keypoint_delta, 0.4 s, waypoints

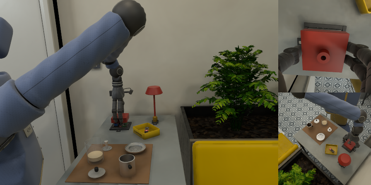R -134 391 1156, 0 100 1, -10 1 -100, 85, tips 0 -56 177, 15 51 178, -15 51 178. Base. Camera 1279, -1 22 98, 100 6 0

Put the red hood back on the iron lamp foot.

R500504500499500486501500515t500515499i500487499m500486499 B500500500
